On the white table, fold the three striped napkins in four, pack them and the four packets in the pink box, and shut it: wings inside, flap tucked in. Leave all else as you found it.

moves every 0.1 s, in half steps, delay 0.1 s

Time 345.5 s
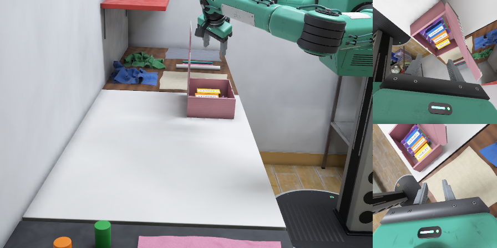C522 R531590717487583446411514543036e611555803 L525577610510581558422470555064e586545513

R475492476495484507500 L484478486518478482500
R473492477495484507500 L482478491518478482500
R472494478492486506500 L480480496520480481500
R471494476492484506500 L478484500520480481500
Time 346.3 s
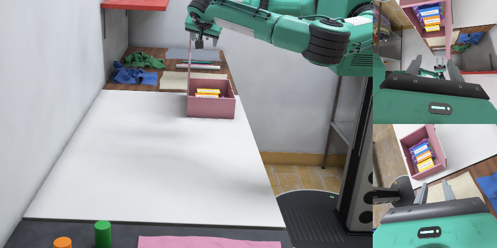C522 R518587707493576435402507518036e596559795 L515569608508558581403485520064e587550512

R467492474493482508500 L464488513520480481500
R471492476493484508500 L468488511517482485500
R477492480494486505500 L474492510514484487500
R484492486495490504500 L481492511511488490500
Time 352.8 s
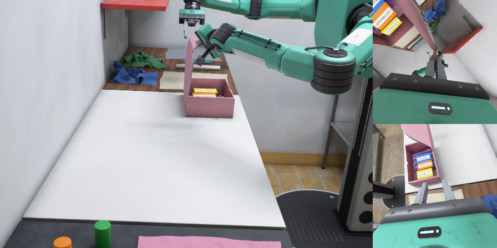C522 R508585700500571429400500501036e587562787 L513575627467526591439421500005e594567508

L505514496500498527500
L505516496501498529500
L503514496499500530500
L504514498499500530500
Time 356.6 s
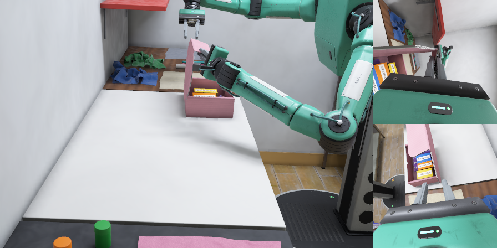C522 R508585700500571429400500501036e587561787 L515583626460486590533405499016e610614523

L502498499501500502523
hold
L504498498500500500500
hold
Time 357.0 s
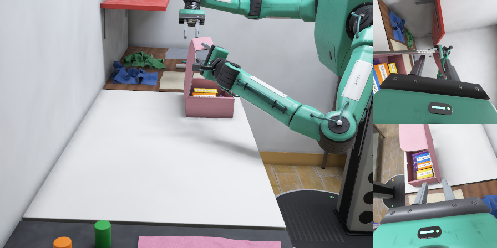C522 R508585700500571429400500501036e587561787 L515583626460485590533406499050e610614523

hold
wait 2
L505506491499500498500
L506510481497500495500
L511504468
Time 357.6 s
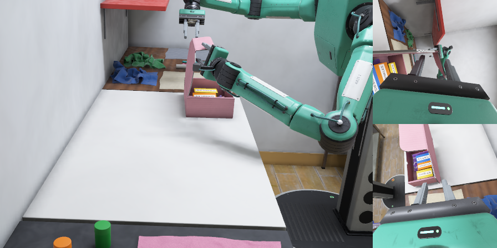C522 R508585700500571429400500501036e587561787 L515583626460486590532405500050e610614523

L517496458
L525492450497504504500
L526492445492508511500
L521494447487512515500
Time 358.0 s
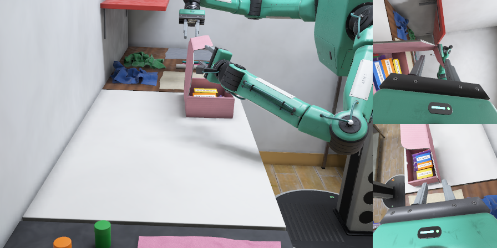C522 R508585700500571429400500501036e587561787 L519583616461488591532405502050e617611516

L514494455482514518500e502478481
L507494463481514520500e489476486
L501496466479516521500
L501498470479516521500
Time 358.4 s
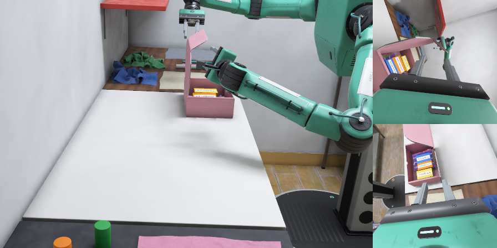C522 R508585700500571429400500501036e587561787 L521582607470495595544410509050e618608513

L499498471479516521500
L498498474479516521500
L498498477479516521500
L498500481479516521500
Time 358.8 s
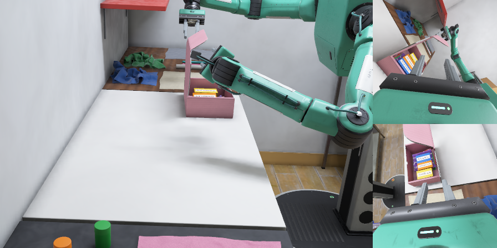C522 R508585700500571429400500501036e587562787 L520582601483507598561422516050e612603512

L497500484479516521500
L494500487479514521500
L494500492479514521500
L494502496479516521500
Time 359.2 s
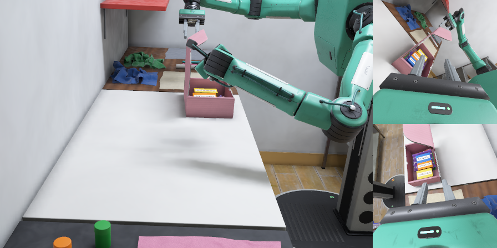C522 R508585700500571429400500501036e587561787 L519583597492520598574436520050e606599513

L495502498479516521500
L493502499479516521500
L490502498479516521500
L488502499479516521500
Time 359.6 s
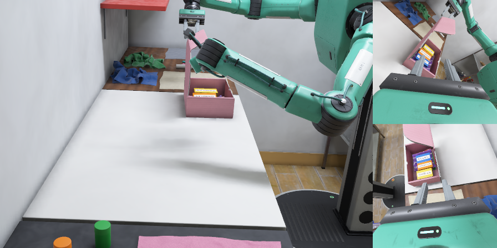C522 R508585700500571429400500501036e587561787 L517584597498533594584449519050e601596515

L488504497479514521500
L486502498479514521500
L483502497479514521500
L483502497477516522500e466470512
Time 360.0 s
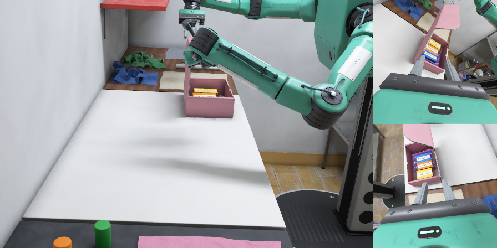C522 R508585700500571429400500501036e587561787 L514585596503547588593466515050e594592517

L483502497477516522500
L480502496479516521500
L479502497481514520500
L481502498482512518500
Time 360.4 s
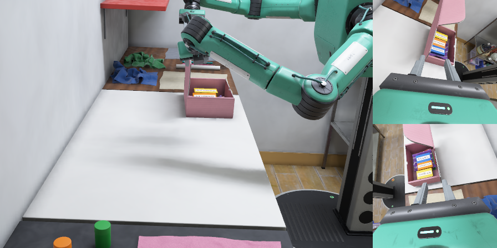C522 R508585700500571429400500501036e587561787 L509586595504562578599486506050e586585521

L486502498485510514500
L490502498488508512500
L492500497491506509500
hold
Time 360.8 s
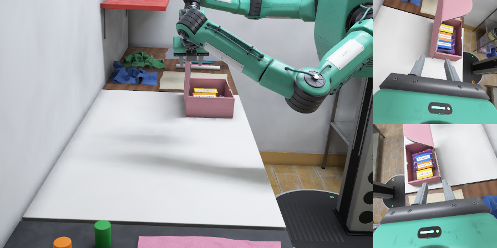C522 R508585700500571429400500501036e587561787 L505586595502570571600496500050e583583523

hold
hold
R496502497503498501494 L503502505499498503480
R490506494504496503500 L503504512497498504500
